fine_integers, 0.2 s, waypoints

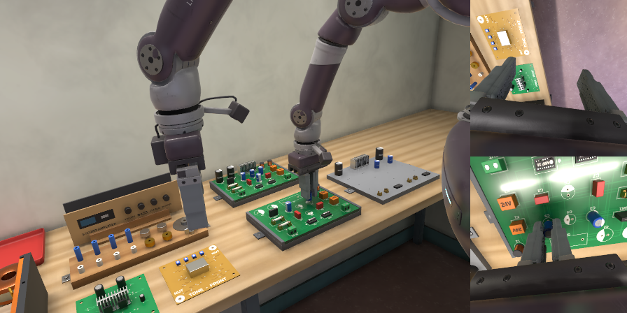R 437 -244 41, 0 1 -100, 56 83 0, 14. L 494 179 235, 0 0 -100, -59 81 0, 94. Base. Camera 205 538 482, 47 -81 -36, -88 -46 -11
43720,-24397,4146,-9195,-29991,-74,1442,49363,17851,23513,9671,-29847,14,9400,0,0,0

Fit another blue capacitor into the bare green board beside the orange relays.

43715,-24380,3888,-9194,-29987,-68,42,49374,17823,23514,9672,-29849,3,9400,11,-2,0
